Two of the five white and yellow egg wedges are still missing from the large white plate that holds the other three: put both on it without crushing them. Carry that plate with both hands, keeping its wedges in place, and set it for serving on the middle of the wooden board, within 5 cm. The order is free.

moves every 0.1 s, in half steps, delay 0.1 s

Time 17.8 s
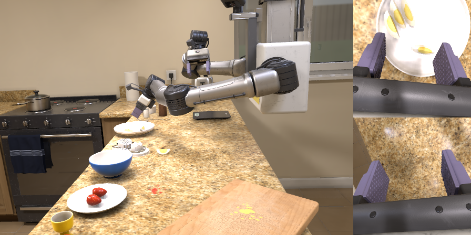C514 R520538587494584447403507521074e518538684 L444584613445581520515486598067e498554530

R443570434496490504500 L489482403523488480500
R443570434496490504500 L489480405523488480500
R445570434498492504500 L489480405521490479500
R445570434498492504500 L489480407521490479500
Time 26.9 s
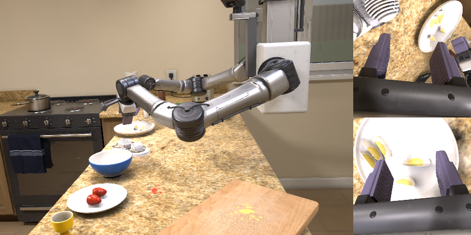C514 R435590639456588482497519598056e525565687 L440578565477580555468441574056e506563483

R499496540474486472500 L518536583
R501500540474486474500 L518536583
R499502540474486474500 L518536583500498500500
R499504542474486472500 L520536584
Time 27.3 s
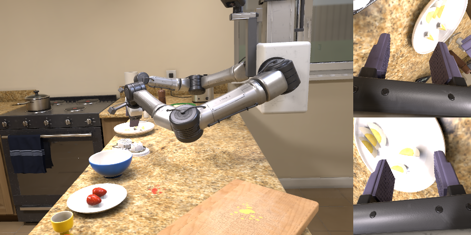C514 R435589647477589461493538592056e524563687 L444585583477580555468440574056e504568493

R499508540476488472500 L518534579
R500514534478488476500 L515528569502500502500
R500520526479490479500 L514524557
R501518514485492485500 L509518539
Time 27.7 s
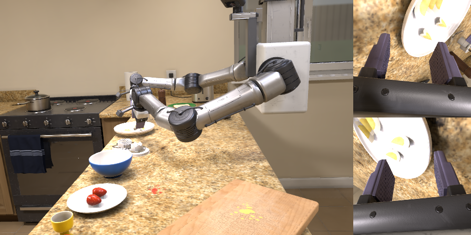C514 R435591655497583444493555583056e519559681 L447592598476580556468439573056e503571505

R502516504491494491500 L506510525
R502510500496498496500 L501504510
hold
hold
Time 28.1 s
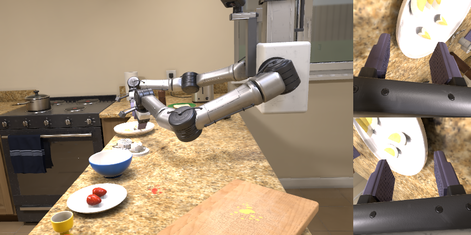C514 R436594656504579439495561579056e515557675 L448594603476580555468439573056e503572510

hold
R500512500502500500468 L500510500500500500468
R500524498 L500522500
R500542494 L502540500
R501550492 L500550502
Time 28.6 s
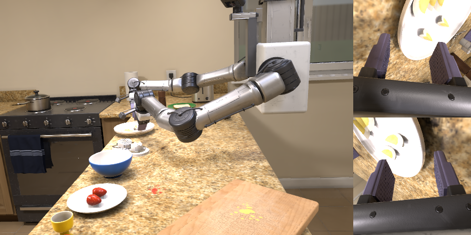C514 R436596656504580440495560580056e515558674 L448596603476580555468439573056e504573510

R501544490 L500546506
R501532490500500500500 L497530510500498500500
R501520490 L495520510
R501514490 L493514510
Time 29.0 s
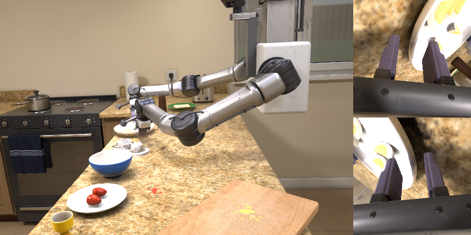C514 R436605654504580440495560580029e515561672 L448605604476580555468439573030e505577511

R501508492 L496510506
hold
hold
R500500500500500500476 L500498500500500500476
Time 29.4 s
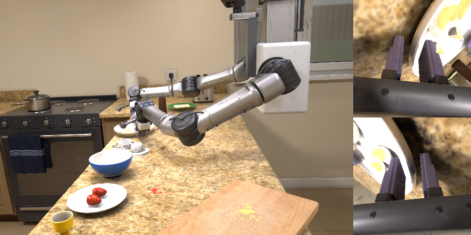C514 R436607653504580440495560580024e515563671 L447607605475580555468439573024e505578513

hold
hold
hold
hold
hold
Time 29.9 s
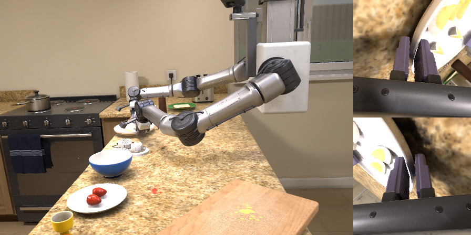C514 R436607653504580440494560579010e515563671 L447607606475579555468439573009e505578513

hold
hold
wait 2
R500494502 L500494498
R500484502 L500484498
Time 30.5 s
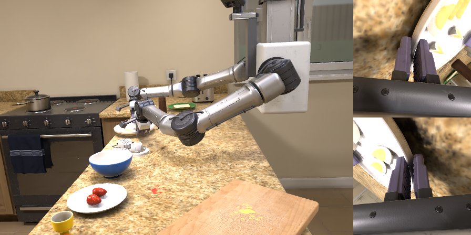C514 R436607653504580440495560580009e515563671 L447607606475580555468439573009e505577513

R500464502 L500466498
R498444502 L498446498
R500426496 L501426492
R507416484 L507416480
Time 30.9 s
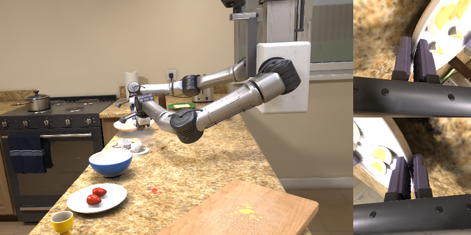C514 R436599652504580440495560580009e515561673 L448599605476580555467440573009e504575513

R521424463 L519424459
R530440446 L530442442
R534466442 L534466438
R530482448 L530482444
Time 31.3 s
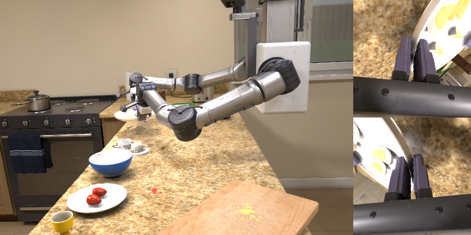C514 R441586644504580441495560580009e519560680 L452586597475580555468440573009e503570505

R520492465 L521492461
R512494479 L512496475
R505496492 L505496488
hold
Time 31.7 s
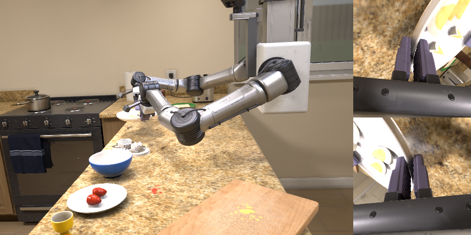C514 R445585636504580440495560580009e521563682 L456585589476580555467440573009e505571495

hold
hold
B500500502
B500501507
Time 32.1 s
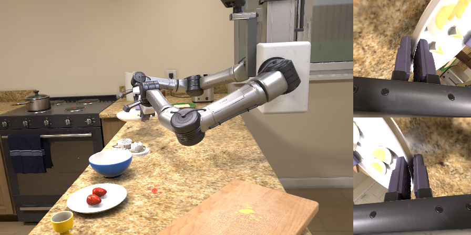C514 R445585636504580440495560580009e521563682 L456585589476580555467440573009e505571495

B500501515
B500502524
B501503532
B501504540
